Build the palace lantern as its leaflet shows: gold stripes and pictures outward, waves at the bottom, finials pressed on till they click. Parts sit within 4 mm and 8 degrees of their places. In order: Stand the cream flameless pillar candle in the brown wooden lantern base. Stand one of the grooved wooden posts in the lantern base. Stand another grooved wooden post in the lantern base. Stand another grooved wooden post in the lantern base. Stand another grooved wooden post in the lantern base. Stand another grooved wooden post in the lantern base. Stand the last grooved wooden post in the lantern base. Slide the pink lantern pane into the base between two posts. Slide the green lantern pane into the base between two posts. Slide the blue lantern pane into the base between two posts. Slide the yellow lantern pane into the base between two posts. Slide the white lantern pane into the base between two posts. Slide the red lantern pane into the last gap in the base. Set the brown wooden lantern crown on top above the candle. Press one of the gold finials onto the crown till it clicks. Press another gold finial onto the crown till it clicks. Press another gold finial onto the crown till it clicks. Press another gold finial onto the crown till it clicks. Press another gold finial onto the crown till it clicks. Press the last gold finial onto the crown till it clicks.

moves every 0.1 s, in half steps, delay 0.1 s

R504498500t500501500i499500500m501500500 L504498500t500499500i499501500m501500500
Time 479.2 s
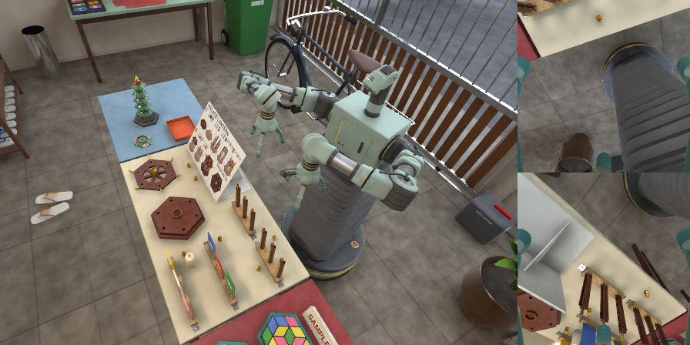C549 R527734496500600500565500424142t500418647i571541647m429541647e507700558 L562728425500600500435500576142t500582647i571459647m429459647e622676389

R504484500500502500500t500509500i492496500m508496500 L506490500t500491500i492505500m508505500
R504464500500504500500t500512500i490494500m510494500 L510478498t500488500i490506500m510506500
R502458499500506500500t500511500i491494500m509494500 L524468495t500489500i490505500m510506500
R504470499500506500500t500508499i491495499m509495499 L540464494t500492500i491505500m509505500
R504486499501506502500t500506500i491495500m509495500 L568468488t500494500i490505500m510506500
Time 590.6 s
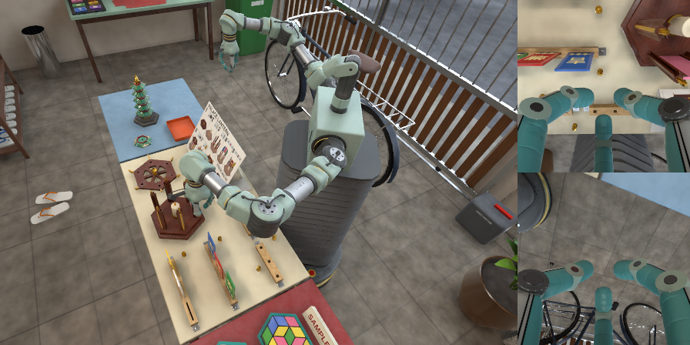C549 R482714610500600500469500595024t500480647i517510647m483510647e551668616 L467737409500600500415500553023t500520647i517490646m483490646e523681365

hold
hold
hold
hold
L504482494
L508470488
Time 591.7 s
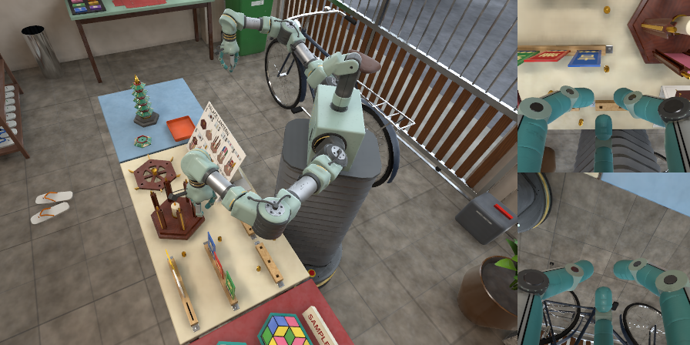C549 R482714611500600500469500595024t500480647i517510647m483510647e552667616 L471731403500600500415500553023t500520647i517490646m483490646e528678361

L564508391
L566524390
L563534395500498500500
L561548400
L557558406
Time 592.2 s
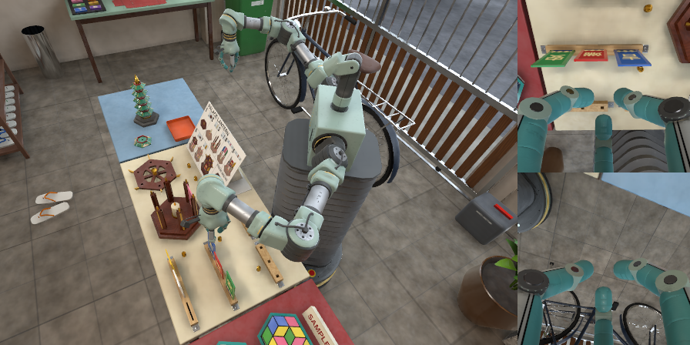C549 R482714610500600500469500595024t500480647i517510647m483510647e551667616 L484734379500600500415499553023t500520647i517490646m483490646e548685349

L553574414
L546586423
L539598439
L527604453
L518594474
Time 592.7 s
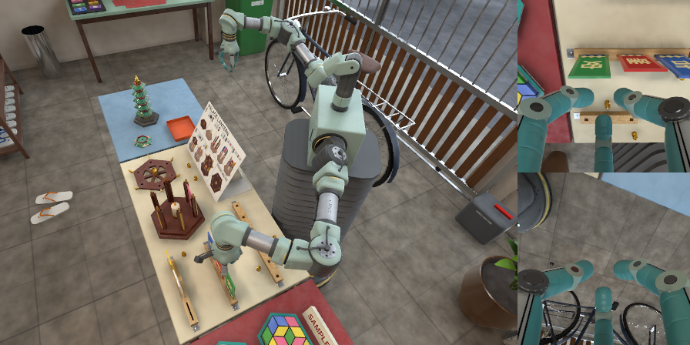C549 R482714610500600500469500595024t500480647i517510647m483510647e551667616 L495752360500600500415500553023t500520647i517490646m483490646e564695344

L510576488
L506544498
hold
hold
hold
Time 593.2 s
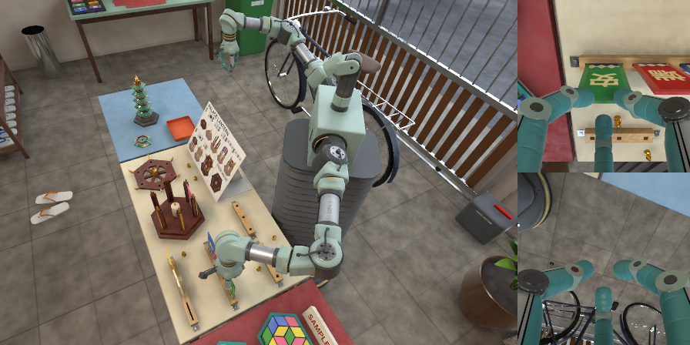C549 R482714610500600500469500595024t500480647i517510647m483510647e551667616 L497768357500600500415500553023t500520647i517490646m483490646e566697343

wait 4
L501496502
hold
hold
L503496501
hold
hold
L504512500
L504528500t500495500i497502500m503502500
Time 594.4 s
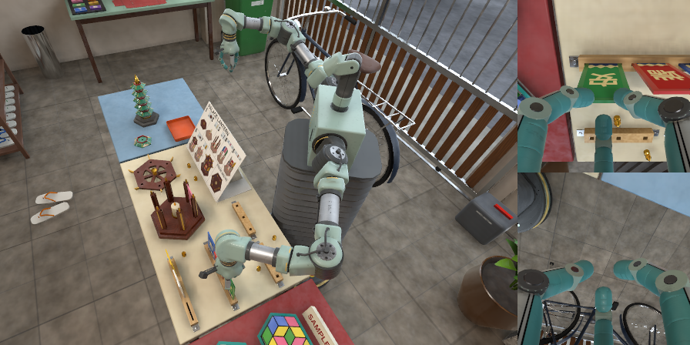C549 R482714610500600500469500595024t500480647i517510647m483510647e551667616 L497767357500600500415500553023t500520647i517490646m483490646e566697343

L504538500i496502500m504502500
L502532499t500495500m504502500
L503520501t500495500i496502500m504502500
Lt500495500i496502500m504503500
Lt500495500i496502500m504503500
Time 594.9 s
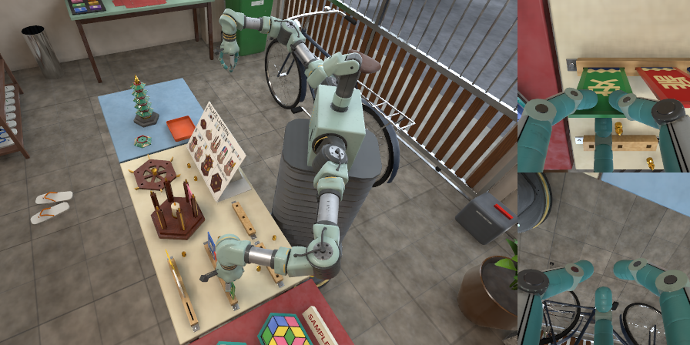C549 R482714610500600500469500595024t500480647i517510647m483510647e551667616 L497774357500600500415500552014t500514647i513492646m487492646e565697344

Lt500495500i496502500m504503500
Lt500499500i496503500m500501500
L502496499i496503500m500500499
Li495503500m500500499
Lt500498499i498500499m502501499
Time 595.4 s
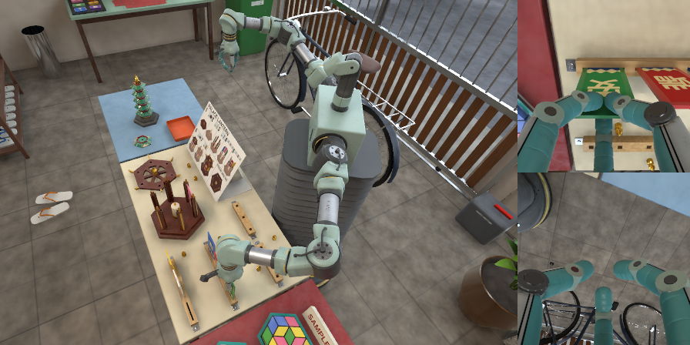C549 R482714610500600500469500595024t500480647i517510647m483510647e551667616 L497774357500600500415500553006t500510647i509496647m489494647e565697344

Lt500488494i487506491m515508492
Lt500479488i477513481m526515482
Lt500475483i471517473m532518473
hold
hold
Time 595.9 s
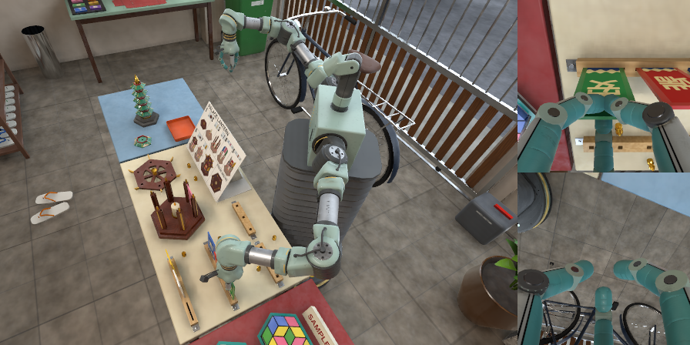C549 R482714610500600500469500595024t500480647i517510647m483510647e551667616 L497774357500600500415500553000t500506646i505497645m491494646e565697344

L503466501i472516475
L503432501500498500500
L501398502500488500500
L503384501500474500500
L503376501500460500500m530518475
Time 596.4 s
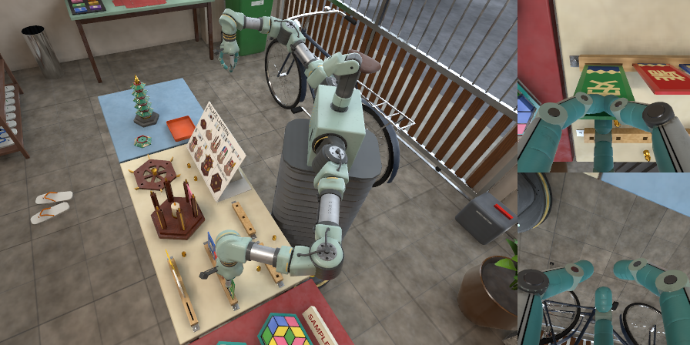C549 R482714610500600500469500595024t500480647i517510647m483510647e551667616 L497765357500600500414500551000t500506645i505498645m491494646e567696343

L501374504500450500500
L497374510499448498500
R503498501 L490376519499446498500
L478384534501446497500
L469392550502446499500
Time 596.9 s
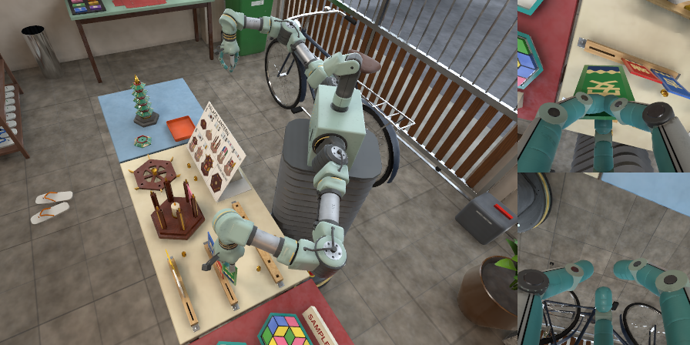C549 R482714610500600500469500595024t500480647i517510647m483510647e551667616 L497737358499600500401499517000t500506645i505498645m491494646e565693344

Re497500497 L459406567500446500500e426448523
L452416578500446500500
L447428586499446498500
L444440591499446498500
L439450595500446500500
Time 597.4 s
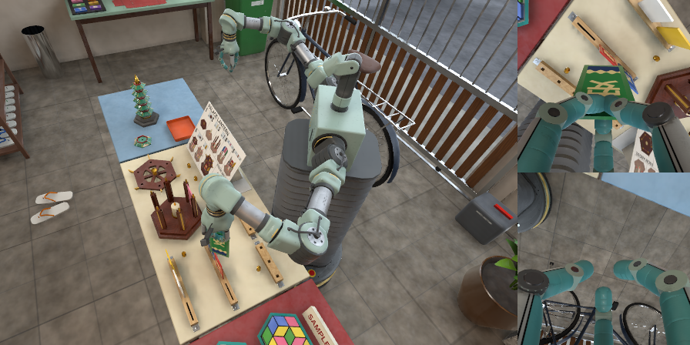C549 R482714610500600500469500595024t500480647i517510647m483510647e551667616 L487717372500600500403500474000t500506645i505498645m491494646e549683349

L438458598500446500500
L437466600500446500500
L436474603500446500500
L436482603500446500500e414474573
L435488601501446502500
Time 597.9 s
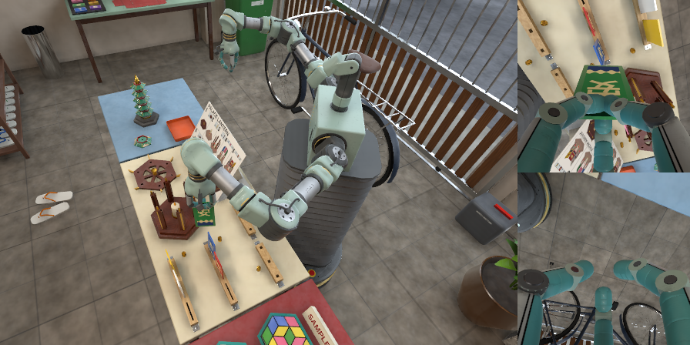C549 R482714610500600500469500595024t500480647i517510647m483510647e551667616 L472708394500600500423500436000t500506645i505498645m491494646e529674361

L435496601501446502500
L435506601501446502500
L438520598500446500500
L444530589500446500500e436516579
L457538569501446502500e450522561
